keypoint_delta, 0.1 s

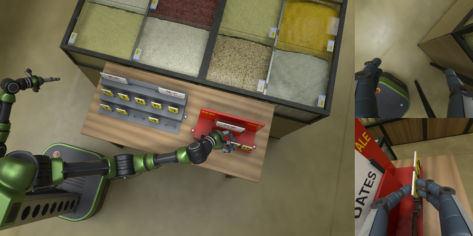R 248 1333 194, 76 65 -3, -15 13 -98, 9, tips 0 -13 145, 12 12 146, -12 13 145. L -792 1549 578, 8 96 26, 92 -18 36, 126, tips 0 75 145, 12 -74 147, -12 -74 147. Base. Camera 2210, -1 97 23, 100 1 0

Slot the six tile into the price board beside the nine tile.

R498497499502500506500501496t500498500i500502500m500501501 L500500500 B500500500
